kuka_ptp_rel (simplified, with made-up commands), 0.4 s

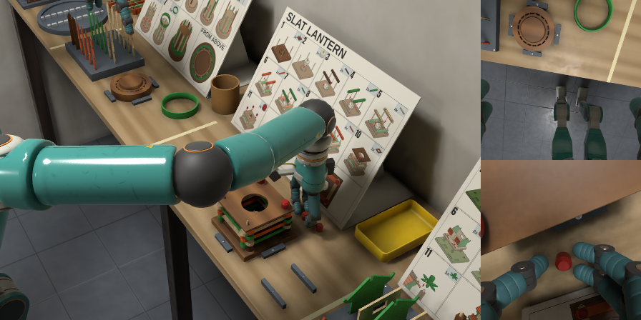R joints 109 78 -91 72 104 -76 -47, 595 -418 17, 0 0 -100, 45 89 0, 22, tips 0 -20 146, 12 19 147, -12 19 147. L joints 136 61 -75 91 -67 104 -27, 509 129 263, 0 0 -100, 0 -100 0, 126, tips 0 75 145, 12 -74 147, -12 -74 147. Torso joints 360. Base. Camera -110 -1078 953, 49 60 -64, 77 -63 0

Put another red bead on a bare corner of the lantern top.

R: GRIP(10.0)
R: SET_thumb({thumb_x 0.0, thumb_y 8.0, thumb_z 0.3})
R: SET_index({index_x 0.0, index_y -6.3, index_z 0.0})
R: SET_middle({middle_x 0.0, middle_y -7.6, middle_z 0.1})
